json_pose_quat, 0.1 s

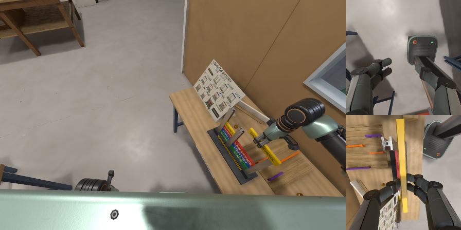R 366 -390 369, 0 0 -100, -41 91 0, 6, tips 0 -11 145, 12 11 146, -12 11 146. L 152 252 241, 0 3 -100, -4 -100 -3, 49, tips 0 34 146, 12 -32 146, -12 -32 146. Base. Camera 121 0 942, 55 1 -83, 2 -100 0
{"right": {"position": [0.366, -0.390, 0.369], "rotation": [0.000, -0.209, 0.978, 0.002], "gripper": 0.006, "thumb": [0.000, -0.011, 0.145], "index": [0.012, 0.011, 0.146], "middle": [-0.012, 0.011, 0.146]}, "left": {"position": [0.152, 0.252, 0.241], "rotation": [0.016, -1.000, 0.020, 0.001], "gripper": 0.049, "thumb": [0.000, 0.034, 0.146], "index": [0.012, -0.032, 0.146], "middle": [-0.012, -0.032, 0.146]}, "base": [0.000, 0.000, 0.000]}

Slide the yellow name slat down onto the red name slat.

{"right": {"position": [0.386, -0.393, 0.365], "rotation": [-0.006, -0.209, 0.978, 0.013], "gripper": 0.000, "thumb": [0.000, 0.011, 0.134], "index": [0.012, -0.008, 0.136], "middle": [-0.012, -0.008, 0.136]}, "left": {"gripper": 0.050, "index": [0.012, -0.033, 0.147], "middle": [-0.012, -0.033, 0.147]}}
